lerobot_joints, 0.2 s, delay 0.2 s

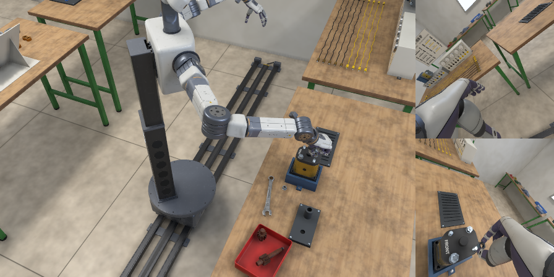R joints 35 97 -46 82 109 -45 -20, 476 -634 218, 1 1 -100, 100 2 1, 4, tips 15 33 124, 16 60 125, 6 45 63, -10 43 56, -22 42 51. L joints 60 54 -41 65 87 -75 -40, 645 425 217, 0 0 -100, -76 65 0, 96, tips 15 10 123, 21 -103 125, 4 -104 126, -13 -104 122, -29 -103 103. Torso joints 814. Base. Camera -216 -1457 1372, 19 66 -73, 95 -30 -3
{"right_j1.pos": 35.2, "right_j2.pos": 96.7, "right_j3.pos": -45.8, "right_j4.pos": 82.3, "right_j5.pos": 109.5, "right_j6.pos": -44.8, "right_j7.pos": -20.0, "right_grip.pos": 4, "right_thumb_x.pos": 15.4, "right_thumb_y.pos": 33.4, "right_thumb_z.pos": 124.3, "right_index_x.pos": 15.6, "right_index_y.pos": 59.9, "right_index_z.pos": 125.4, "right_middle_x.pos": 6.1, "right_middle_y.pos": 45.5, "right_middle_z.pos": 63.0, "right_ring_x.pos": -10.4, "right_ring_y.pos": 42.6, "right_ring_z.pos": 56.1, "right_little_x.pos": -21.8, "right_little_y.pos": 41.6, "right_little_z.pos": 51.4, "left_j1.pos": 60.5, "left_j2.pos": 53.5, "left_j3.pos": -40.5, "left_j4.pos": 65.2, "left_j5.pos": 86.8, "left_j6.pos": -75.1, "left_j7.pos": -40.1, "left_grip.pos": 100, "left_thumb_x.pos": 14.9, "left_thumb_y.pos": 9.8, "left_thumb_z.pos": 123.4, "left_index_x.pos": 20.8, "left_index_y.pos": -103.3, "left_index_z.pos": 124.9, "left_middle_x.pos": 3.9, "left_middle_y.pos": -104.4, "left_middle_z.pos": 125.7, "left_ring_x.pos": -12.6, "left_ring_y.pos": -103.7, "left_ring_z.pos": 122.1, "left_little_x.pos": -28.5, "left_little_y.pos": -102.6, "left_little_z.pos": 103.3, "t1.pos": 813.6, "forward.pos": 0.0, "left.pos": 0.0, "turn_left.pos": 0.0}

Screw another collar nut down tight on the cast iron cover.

{"right_j1.pos": 34.6, "right_j2.pos": 95.8, "right_j3.pos": -46.5, "right_j4.pos": 81.8, "right_j5.pos": 108.8, "right_j6.pos": -43.7, "right_j7.pos": -20.1, "right_grip.pos": 0, "right_thumb_x.pos": 17.1, "right_thumb_y.pos": 48.2, "right_thumb_z.pos": 119.4, "right_index_x.pos": 18.1, "right_index_y.pos": 46.1, "right_index_z.pos": 120.7, "right_middle_x.pos": 6.0, "right_middle_y.pos": 45.4, "right_middle_z.pos": 62.9, "right_ring_x.pos": -10.6, "right_ring_y.pos": 42.9, "right_ring_z.pos": 55.7, "right_little_x.pos": -21.2, "right_little_y.pos": 40.8, "right_little_z.pos": 51.6, "left_j1.pos": 60.5, "left_j2.pos": 53.5, "left_j3.pos": -40.5, "left_j4.pos": 65.2, "left_j5.pos": 86.8, "left_j6.pos": -75.2, "left_j7.pos": -40.1, "left_grip.pos": 100, "left_thumb_x.pos": 14.9, "left_thumb_y.pos": 9.9, "left_thumb_z.pos": 123.4, "left_index_x.pos": 20.7, "left_index_y.pos": -103.3, "left_index_z.pos": 124.9, "left_middle_x.pos": 3.9, "left_middle_y.pos": -104.5, "left_middle_z.pos": 125.6, "left_ring_x.pos": -12.5, "left_ring_y.pos": -103.8, "left_ring_z.pos": 122.1, "left_little_x.pos": -28.4, "left_little_y.pos": -102.7, "left_little_z.pos": 103.3, "t1.pos": 813.6, "forward.pos": 0.0, "left.pos": 0.0, "turn_left.pos": 0.0}
